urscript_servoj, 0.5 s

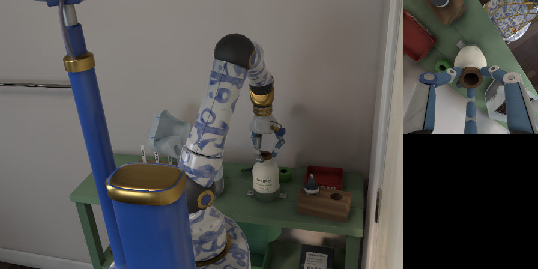R joints 38 25 30 108 -16 51 -106, 481 -98 162, 0 -1 -100, -30 96 -1, 42, tips 0 -28 146, 25 15 146, -25 15 147. Torso joints 536. Base. Camera -772 -336 900, 84 30 -45, 29 -95 -10
servoj([0.6552, 0.4344, 0.5310, 1.8848, -0.2853, 0.8950, -1.8555])
rq_move(180)
set_thumb([0.000, -0.028, 0.146])
set_index([0.025, 0.015, 0.146])
set_middle([-0.025, 0.015, 0.147])
set_torso([0.536])
set_base([0.000, 0.000, 0.0000])

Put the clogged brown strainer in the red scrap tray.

servoj([0.6686, 0.3979, 0.5456, 1.8581, -0.2576, 0.9529, -1.8780])
rq_move(212)
set_thumb([0.000, -0.018, 0.143])
set_index([0.013, 0.008, 0.142])
set_middle([-0.012, 0.008, 0.142])
set_base([0.000, 0.000, 0.0002])
